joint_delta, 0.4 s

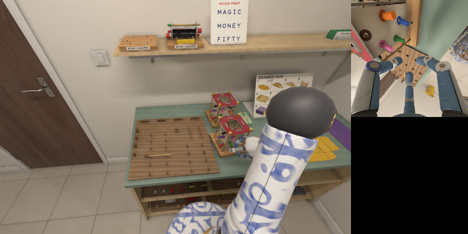R joints 20 26 -27 122 64 55 101, 446 -161 939, 44 39 -81, -89 31 -33, 37, tips 0 -26 146, 23 13 147, -23 13 146. Torso joints 534. Base. Head -2 43. Camera 23 149 1563, 73 -2 -68, -3 -100 0

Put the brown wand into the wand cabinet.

R398464537464308533454501t500500500i500500500m500500500 B500500500 E500500
